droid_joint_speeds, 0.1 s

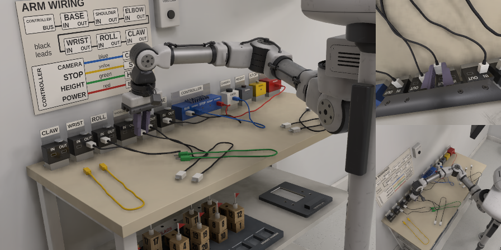R joints 25 102 -84 96 91 -91 71, 763 213 51, 20 0 -98, -1 100 0, 17. Torso joints 437. Base. Camera -255 920 460, 72 -63 -31, -67 -74 -6

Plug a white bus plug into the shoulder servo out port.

[-0.05, -0.02, -0.02, -0.14, -0.03, 0.00, -0.09, 1.00, 0.000, 0.000, 0.000, 0.00]
